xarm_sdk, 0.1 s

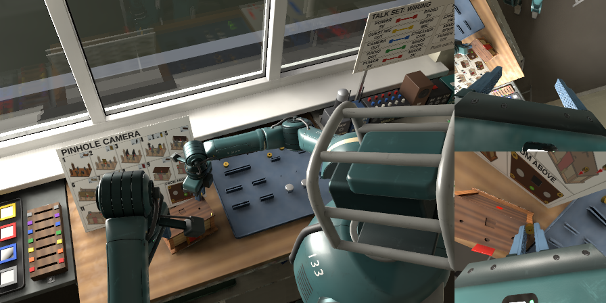R 487 -293 99, 0 0 -100, -11 -99 0, 17. L 390 146 567, 0 0 -100, 0 100 0, 110. Base. Camera 171 393 1226, 19 -60 -77, -96 -28 -2
right.set_servo_cartesian([486.9, -292.6, 99.4, -179.9, 0.3, -6.3])
right.set_gripper_position(130)
left.set_servo_cartesian([390.2, 146.3, 566.6, -180.0, 0.1, -179.9])
left.set_gripper_position(850)
base.move(0.0, 0.0, 0.0)

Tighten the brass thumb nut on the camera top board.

right.set_servo_cartesian([488.2, -290.7, 99.4, -180.4, 0.2, -32.8])
right.set_gripper_position(0)
left.set_servo_cartesian([390.3, 146.5, 566.2, -180.0, 0.1, -179.9])
base.move(0.2, 0.0, 0.0)
